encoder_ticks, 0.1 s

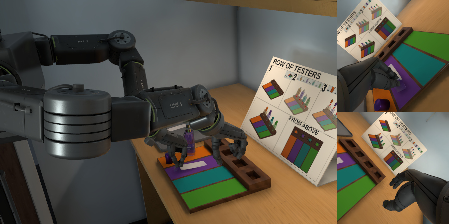R joints 94 54 -109 101 64 -43 43, 579 -214 162, 0 0 -100, 95 31 0, 39, tips 13 14 104, 20 66 106, 6 65 106, -8 33 55, -18 33 50. L joints 86 12 -123 101 38 -68 114, 488 -6 44, 0 1 -100, -100 -3 0, 0, tips 15 -32 106, 19 -42 106, 6 -37 105, -8 -36 47, -18 -35 43. Torso joints 757. Base. Camera 344 -901 604, 13 91 -39, 97 -19 -12
3115,2658,810,3197,2772,1554,2540,39,13,14,104,20,66,106,6,65,106,-8,33,55,-18,33,50,3029,2182,652,3194,2484,1274,3340,0,15,-32,106,19,-42,106,6,-37,105,-8,-36,47,-18,-35,43,757,0,0,2048

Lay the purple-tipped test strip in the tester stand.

3116,2658,811,3197,2773,1553,2539,39,13,14,104,20,66,105,6,65,106,-8,33,55,-18,33,50,2998,2187,664,3167,2462,1281,3322,0,15,-53,98,17,-32,101,4,-30,100,-9,-37,47,-18,-34,43,756,0,0,2048
